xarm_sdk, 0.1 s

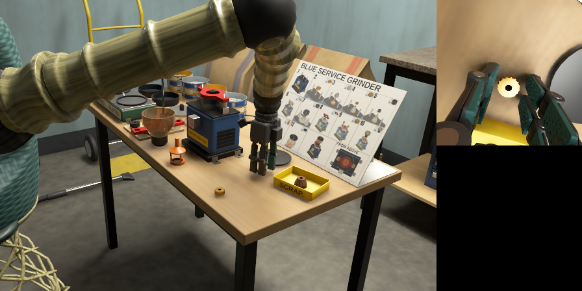R 737 -325 29, 0 0 -100, 99 12 0, 38. Base. Camera -153 -1059 611, 63 66 -41, 73 -68 2
arm.set_servo_cartesian([737.1, -324.5, 29.0, -179.9, 0.2, 97.0])
arm.set_gripper_position(288)
base.move(0.0, 0.0, 0.0)

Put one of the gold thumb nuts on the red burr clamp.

arm.set_servo_cartesian([736.8, -324.5, 23.3, -180.0, 0.1, 96.9])
base.move(0.0, 0.1, 0.0)
